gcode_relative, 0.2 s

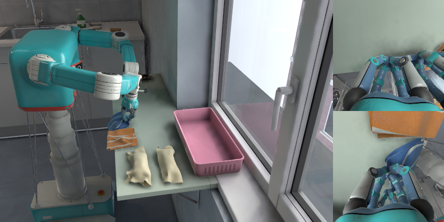R 372 -169 36, -17 13 -98, -70 68 21, 3, tips 0 -8 124, 12 0 124, 0 9 122, -11 0 123. L 371 -81 39, -16 -15 -98, 73 -68 -2, 0, tips 0 6 123, 5 0 121, 0 -4 126, -5 0 124. Base. Camera 376 -1494 768, 12 88 -47, 99 -15 -1

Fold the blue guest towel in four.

T1 G91 G1 X8.9 Y0.8 Z-1.1 A0.3 B0.7 C0.0 S0.0
T2 G91 G1 X8.8 Y-0.2 Z-0.9 A-0.1 B0.5 C0.0 S0.0
T2 M100 (index) 1.0 0.0 1.4
T2 M100 (middle) 0.0 -3.0 0.1
T2 M100 (ring) -1.3 0.0 0.9
